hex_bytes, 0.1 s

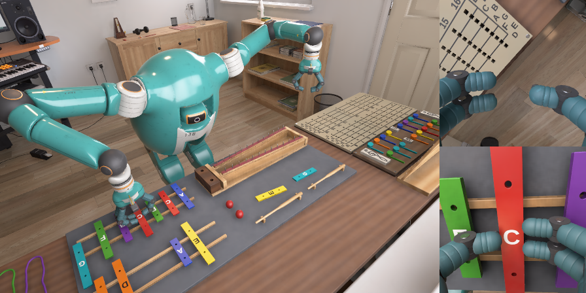R -303 642 555, 5 100 4, -82 7 -57, 18, tips 0 -18 129, 12 16 131, -12 16 131. L 357 489 1102, 0 100 0, -95 0 31, 28, tips 0 23 129, 12 -22 130, -12 -22 130. Base. Camera 662, -4 57 82, 100 7 0

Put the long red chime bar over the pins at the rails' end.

800800800800800800FB78008128018007EC7F78007EC7F7800800800800800800C66800800800800800800800800800800800800
